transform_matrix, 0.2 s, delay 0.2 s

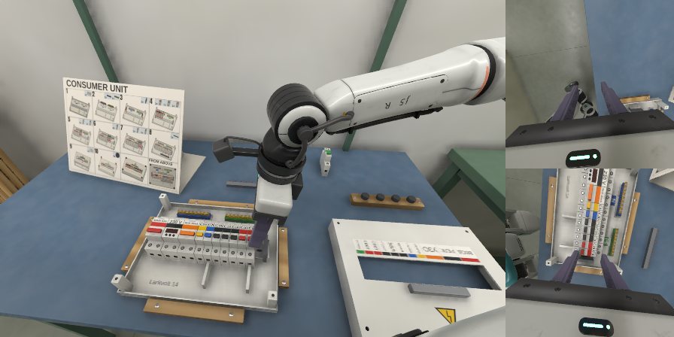R 370 -104 101, 7 15 -99, 92 -39 0, 55. L 360 353 163, 0 0 -100, 92 -38 0, 55. Base. Camera 150 -25 472, 71 -23 -67, -30 -95 0
right matrix: 0.387 0.920 0.069 0.370 0.906 -0.393 0.155 -0.104 0.169 0.003 -0.986 0.101; gripper: 0.055
left matrix: 0.383 0.924 0.000 0.360 0.924 -0.383 0.000 0.353 0.000 0.000 -1.000 0.163; gripper: 0.055
base: 0.000 0.000 0.000

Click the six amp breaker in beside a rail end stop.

right matrix: 0.406 0.912 0.053 0.421 0.905 -0.409 0.114 -0.183 0.126 0.002 -0.992 0.142; gripper: 0.061
left matrix: 0.383 0.924 0.000 0.360 0.924 -0.383 0.001 0.353 0.001 0.000 -1.000 0.163
